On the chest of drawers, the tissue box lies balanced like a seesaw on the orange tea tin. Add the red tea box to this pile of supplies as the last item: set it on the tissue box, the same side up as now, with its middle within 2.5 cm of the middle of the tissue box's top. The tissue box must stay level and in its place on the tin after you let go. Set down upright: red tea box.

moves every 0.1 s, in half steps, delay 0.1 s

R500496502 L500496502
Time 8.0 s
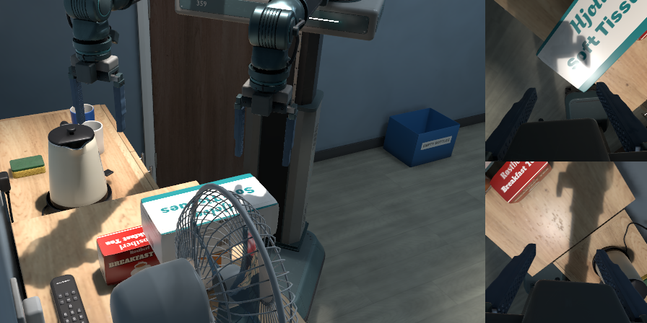C532 R436629486500600500405500530080e443566510 L515629460500600500405500531080e524566485

R505496493500506500500 L505496507494502503500
R508496478498514500500 L514494518487506507500
R511496463496520503500 L519492527480510512500
R514496455496526503500 L522488532476514515500
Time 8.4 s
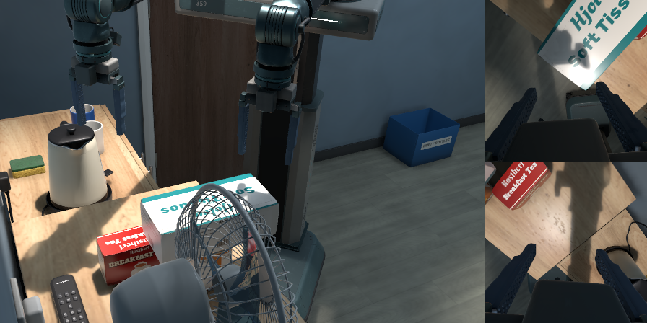C532 R437629482500600500407500537080e444566508 L517628462496600493406499534080e527566489

R515496450498528502500 L523484536474514515500
R515496450498528502500 L522482539472514515500
R513496453496528503500 L520478539472514515500
R512496455496526503500 L520474539474514513500
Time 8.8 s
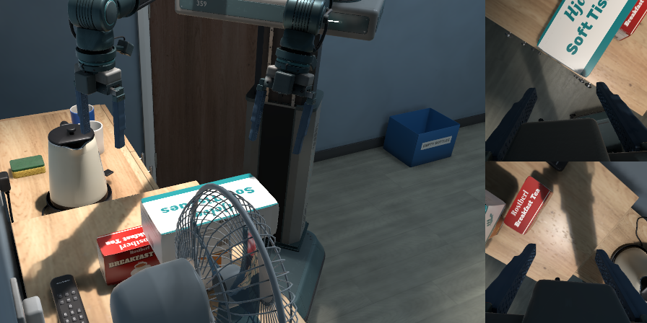C532 R441629471498600499417499555080e447566498 L522626470483595475410496544080e538566508

R514494455496526501500 L518470541474514513500
R515496452496528501500 L517468546474514515500
R513496453496528503500 L519464549474514515500
R512496453496528503500 L520460551472514515500
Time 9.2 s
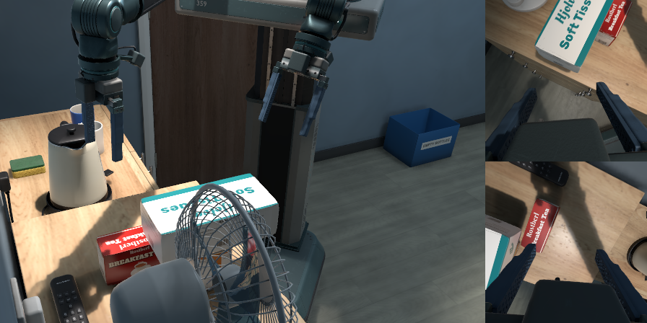C532 R444629460496600497430499571080e450566489 L526620479469586459416496554080e549566527

R512496455496528503500 L516458554474514515500
R512496457496526503500 L516458554474514515500
R511496463498522502500 L515460548478512512500
R507496472498518500500 L512468541483510509500
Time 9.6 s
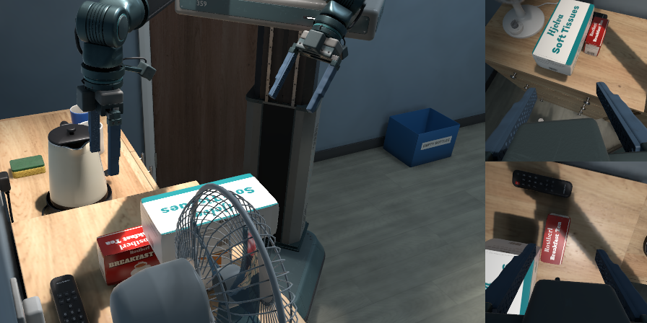C532 R446628450493600496446500584080e454566479 L530611490456573448423499563080e560566546

R505496481498512500500 L508476529487506507500
R502496491498506500500 L503486516
L501494506
R501496504
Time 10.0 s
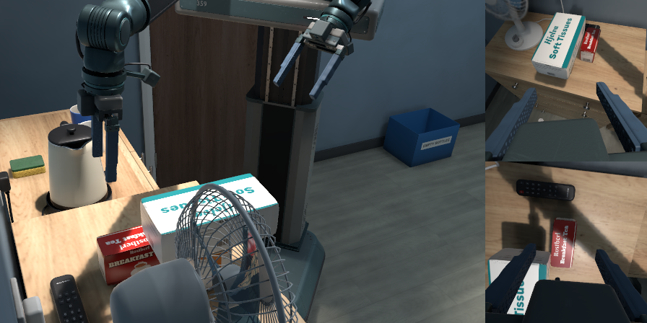C532 R447628446492600496453500588080e456566474 L531608495451567444425501566080e565566555

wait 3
L501496504
hold
L499496504
hold
hold
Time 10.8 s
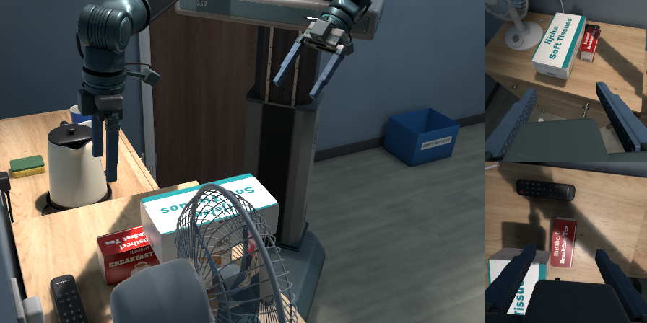C532 R447628446492600496453500588080e456566475 L531608495451567444425500566080e565566555

hold
R500500502 L501500504
R500510502e500514498 L501510504e502514498
R500524502e500528498 L500524502e501528496
R500536502e500538498 L500536502e501538496
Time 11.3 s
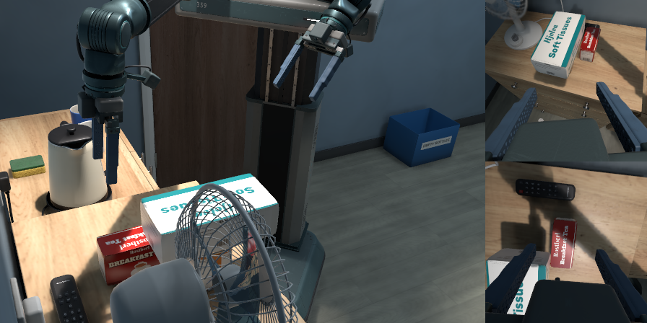C532 R447630446492600496453500588080e456567475 L531610495451567444425500566080e565567556

R500548502e499542496 L500548502e499542494
R500552502e497544496 L500554502e499544492
R500552502e497544496 L500550502e499544492
R500554502e500544498 L500548502e499544496
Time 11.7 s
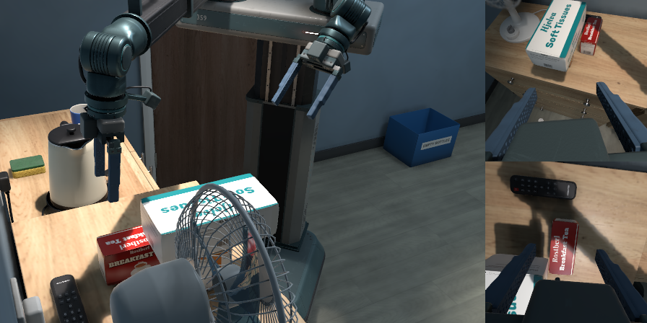C532 R447640446493600496453500588080e456576474 L531620495452568445425500566080e564576555

R501550504e500544498 L501546504e502544498
R501552504e500544498 L501546504e502544498
R500552502e500544498 L500546502e501544496
R500554502e499544496 L500548502e499544496
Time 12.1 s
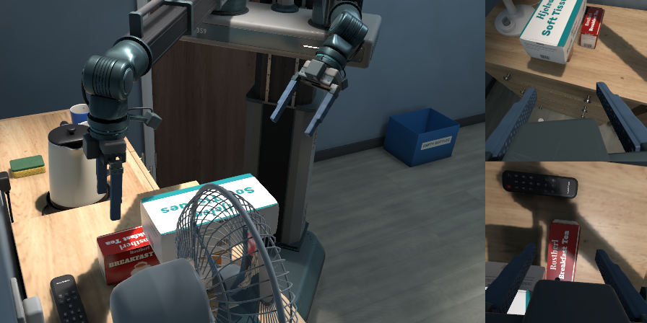C532 R447650447493600496453500588080e456586475 L531630495452568445425500566080e564586555

R498552502e499544496 L498546502e499544496
R498552502e500544498 L498546502e502544498
R500546502e500544498 L500540502e502544500
R500536502e502540500 L500530502e505540503
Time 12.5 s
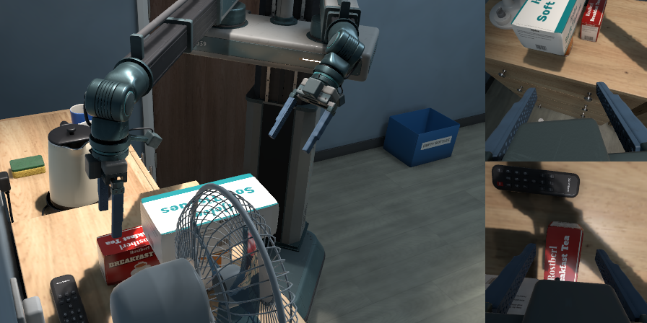C532 R447660446493600496453500588080e455596475 L531640495452568445425500566080e564596555

R500518502e502522498 L501514504498502502500e504522501
hold
L500494502500500500500
hold
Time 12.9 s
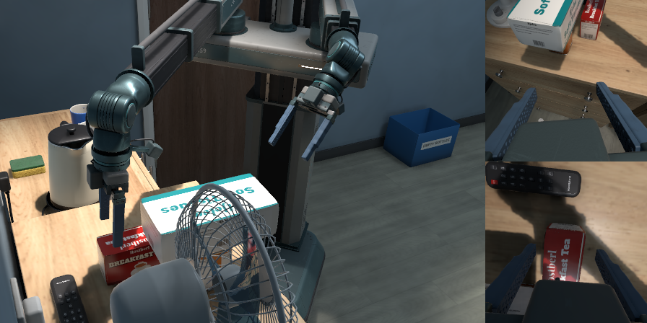C532 R447664446492600496453500588080e456601475 L531644495450567445425500567080e565601555

hold
R500498502 L500498502
R500508502e500512498 L500508502e500512500
R500524502e500528498 L500524502e500528500
R500540502e500540498 L500540502e498540498
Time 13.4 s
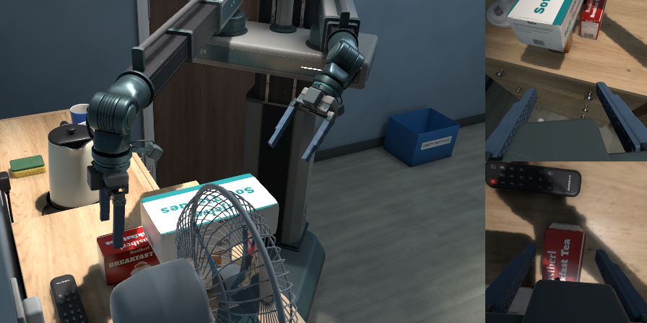C532 R447666446492600496453500588080e456602475 L531645495451567444425500567080e565602555

R500548502e497544496 L500548502e497544496
R500550502e497544496 L499550504e497544496
R498546502e500544498 L499544504e498544498
R498534502e500538498 L500530502e502538502
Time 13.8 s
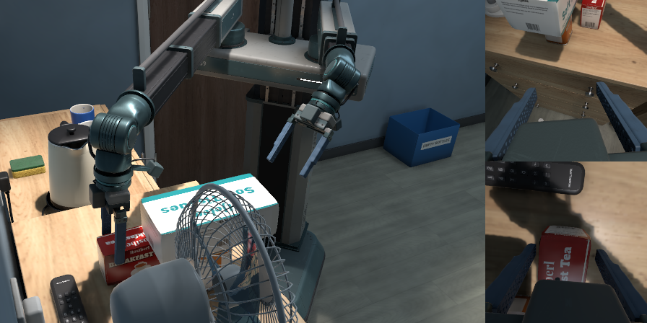C532 R447676446493600496453500588080e456612474 L531656495451568445425500567080e565612555

R500514502
L500498502
hold
hold
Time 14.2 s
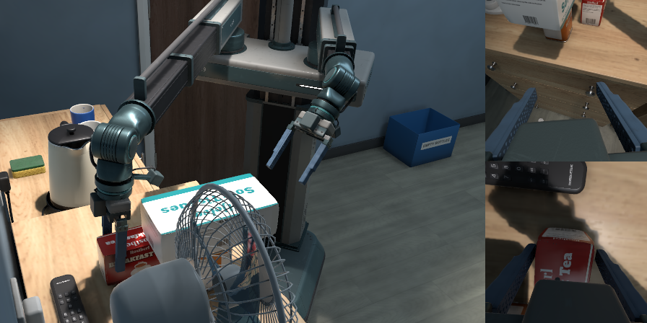C532 R447679446492600496453500588080e456617475 L531659495451567444425500566080e565617555

L500498502
R500496502500500500497
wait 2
R500496502500500500497
hold
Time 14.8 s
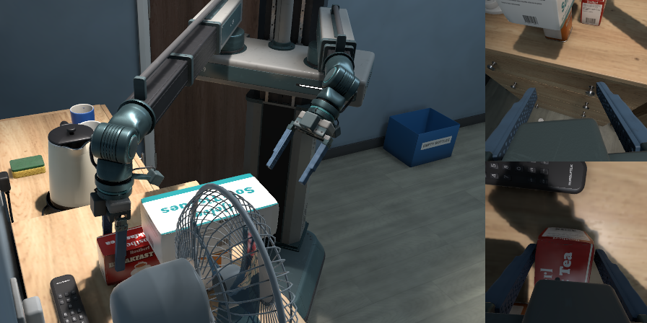C532 R447679446492600496453500588077e456617475 L531659495451567445425500567080e565617555

R500496502500500500497
hold
R500496502500500500497
hold
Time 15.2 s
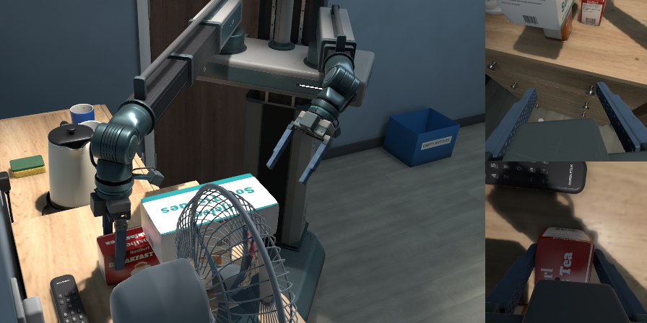C532 R447679446492600496453500588071e456617474 L531659495451567444425500567080e565617555

R498496502500500500497
hold
R500496502500500500497
R500496502
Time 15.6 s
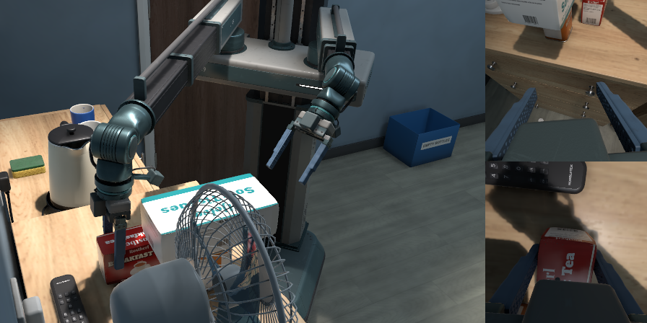C532 R447679446492600496453500588066e456617474 L531659495451567444425500567080e565617555

hold
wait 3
R494496513
R489496527
R482496536
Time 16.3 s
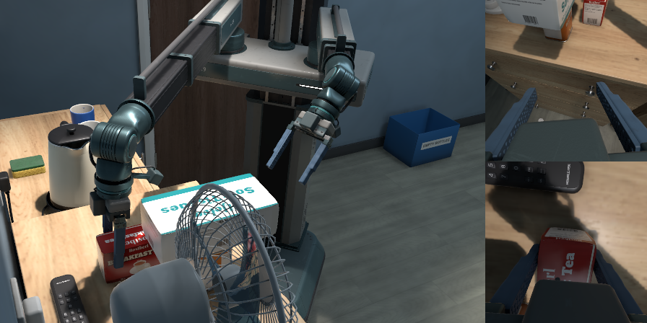C532 R446679448492600496453500588065e455617475 L531659495451567445425500567080e565617555

R482496536
R485496529
R490496522
R494496513
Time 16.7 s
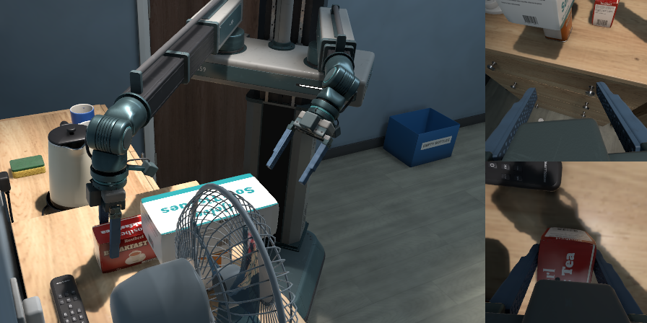C532 R443679455492600496453500588065e452617482 L531659495451567444425500567080e565617555

hold
hold
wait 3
R500492502 L500492502
R500482502e500486500 L500482502e500486500
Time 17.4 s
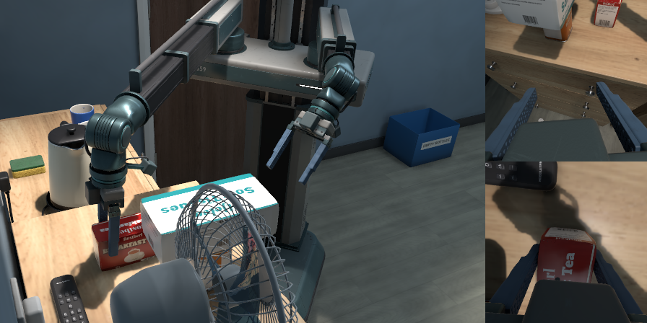C532 R443679455492600496453500588065e452617483 L531659495451567445425500567080e565617555

R500468502e500474500 L500470502e500474500
R500458502e500462500 L501458504e500462500
R500448502e502458500 L501450504e500458502
R500440502e502456502 L500442502e503456504
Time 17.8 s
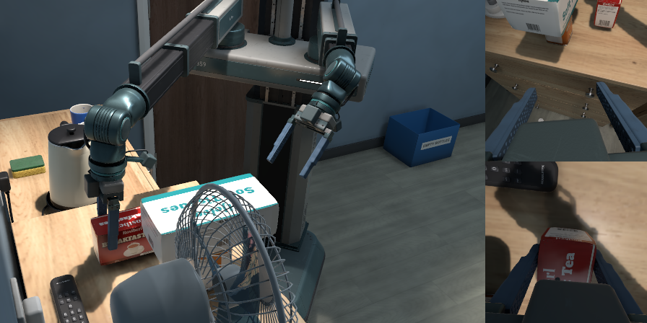C532 R443674455492600496453500588065e452611483 L531653495451567444425500567080e565611555

R500438502e502456502 L500442502e503456504
R500438502e502456502 L500444502e502456502
R500440502e500456500 L500446502e500456500
R500438502e500456500 L500446502e500456500
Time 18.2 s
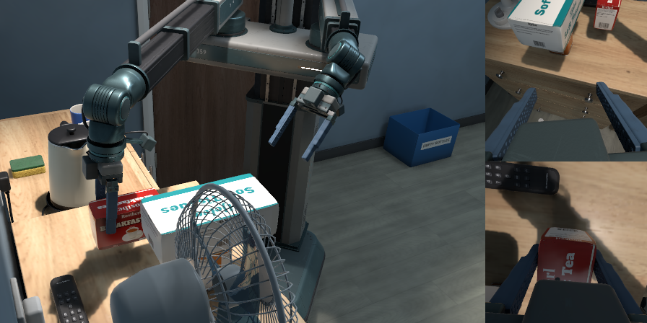C532 R443664455492600496453500588065e452601483 L531643495450566444425500567080e565601556

R501438504e500456500 L500446502e500456500
R501440504e500456500 L498448502e500456500
R500436502e500456500 L498446502e500456500
R500438502e500456500 L500446502e500456500
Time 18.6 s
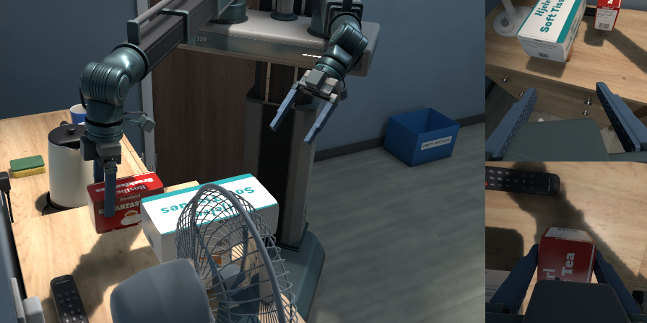C532 R443654455492600496453500588065e452591483 L531633495450566444425500566080e565591556

R500438502e500456500 L501446504e502456502
R500440502e500456500 L501448504e500456500
R500438502e500456500 L500446502e500456500
R500440502e500456500 L500448502e500456498
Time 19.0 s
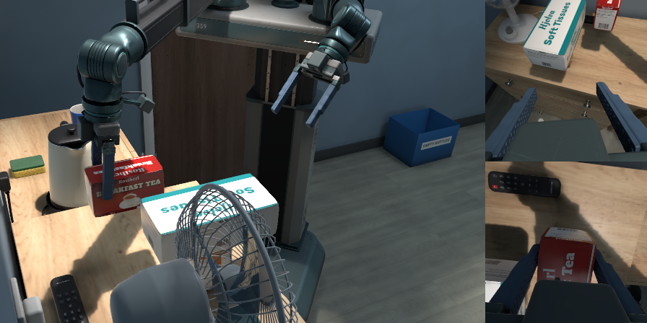C532 R443644455492600496453500588065e452581483 L531623495450566444425500566080e565581556

R501440504e500456500 L500448502e500456500
R501440504e500456500 L500448502e500456500
R500446502e498456500 L501452504e498456498
R500454502e498460498 L501462504e497460494
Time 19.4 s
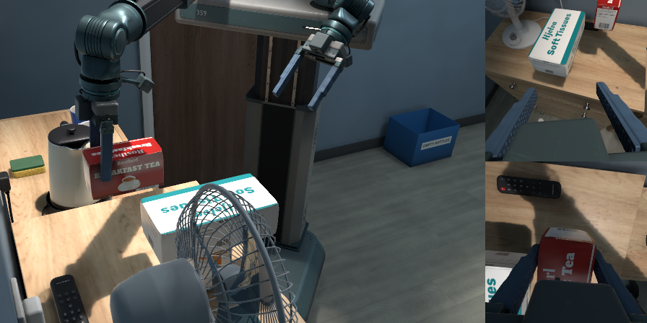C532 R443634455492600496453500588065e452571483 L531613495450566444425500566080e565571556

R500470502e498474498 L498476502e497474496
R500486502 L500488502
L500496502
hold
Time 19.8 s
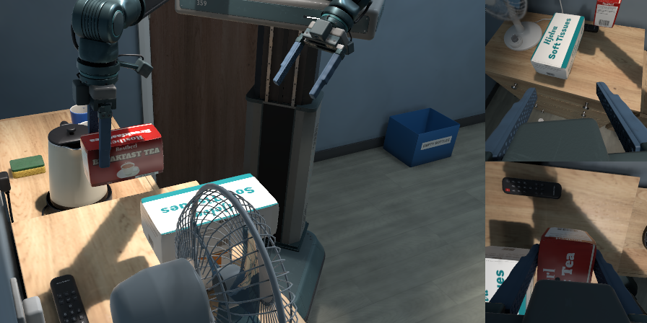C532 R443628455492600496453500588065e452565483 L531607495451567445425500567080e565565555

hold
R524496496
R550496486500502500500
R577496477
R594496472500502500500
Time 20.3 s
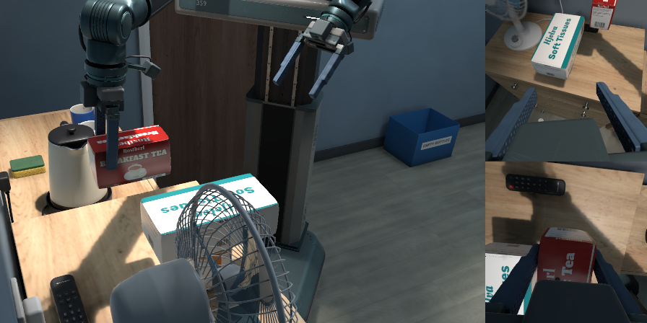C532 R448628454492600496453500588065e457565481 L531607495451567444425500566080e565565555

R602496471500504498500
R600496471
R592496472500502500500
R579496477500502500500
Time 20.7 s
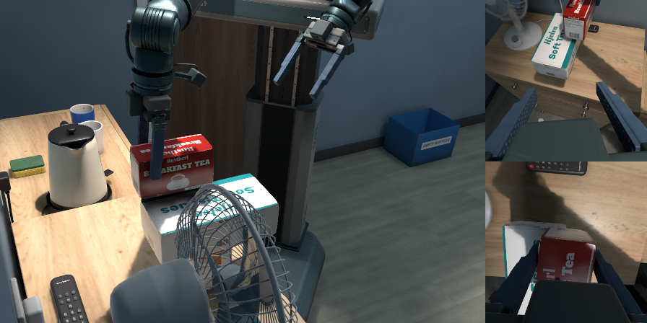C532 R469628447492600496455500589065e475565475 L531608495451567444425500567080e565565555

R558496485
R537496491
R516496497
R504496501
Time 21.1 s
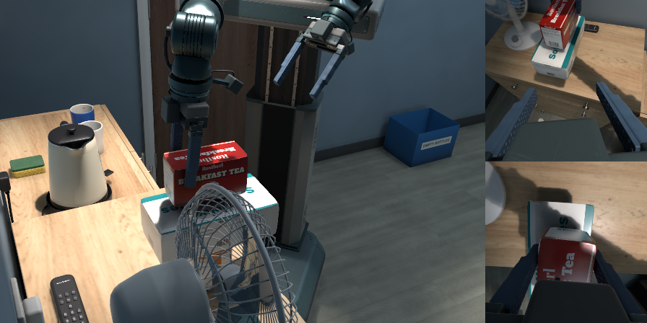C532 R483628443492600496456500590065e487565471 L531608495451567444425500567080e565565555

hold
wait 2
L501498504
R499506504e500510500 L499506504e500510500
R499518504e500522500 L498518502e500522500
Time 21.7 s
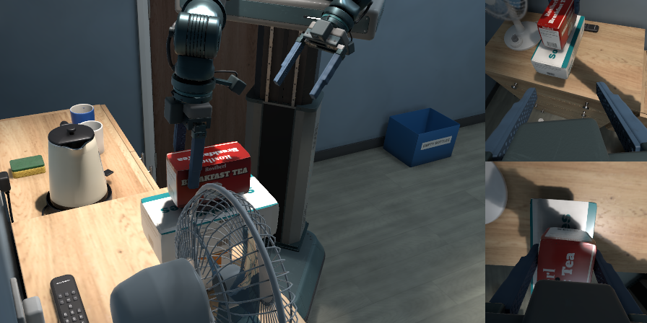C532 R483628442492600496456500590065e488565470 L531608495451567445425500567080e565565555

R500524502e500528500 L500524502e500528498
R500516502e500520498 L500518502e500520498
hold
hold
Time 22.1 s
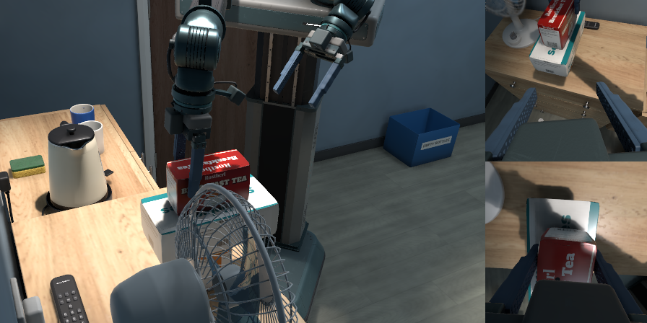C532 R483633443492600496456500590065e488570471 L531612495451567444425500567080e565570555

hold
hold
R500496502500500500515
hold
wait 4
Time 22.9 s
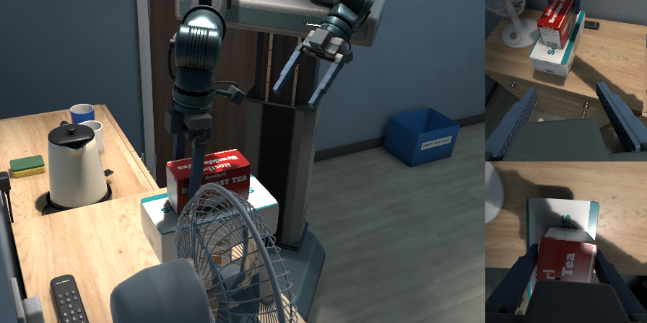C532 R484633442492600497456500590076e488570470 L531612495451567445425500567080e565570555

R496496503497500505500
R494492501490500514500
R494486499488500525500
R494478499486500531500
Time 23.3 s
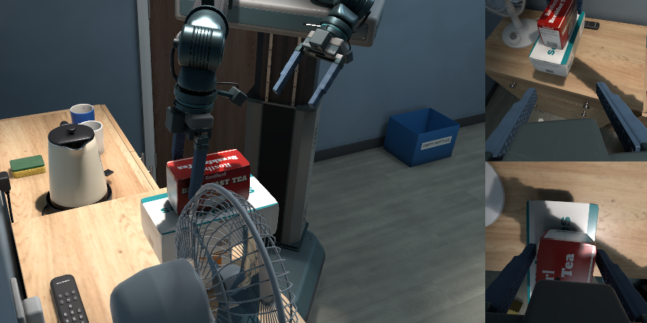C532 R483633442487599493456500590080e490570472 L531612495451567444425500567080e565570555

R493472497484500534500
R492466500484500534500
R492462500484500534500
R492456500482500534500
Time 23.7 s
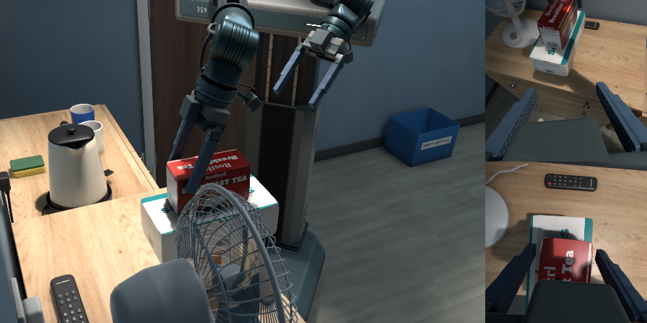C532 R481628441464592483456500590080e501570478 L531612495451567444425500566080e565570555

R494452499484500534500
R492450500484500532500
R492452510485500527500
R490458534490500522500
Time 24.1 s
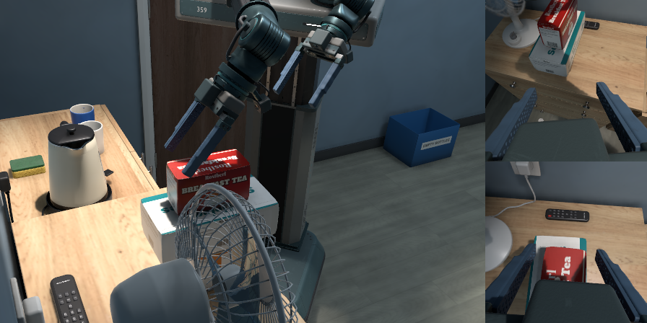C532 R480619441443577472456500590080e512570484 L531612495451567444425500567080e565570555

R489470561493500516500
R489482583
R488490596498500502500
R488494596
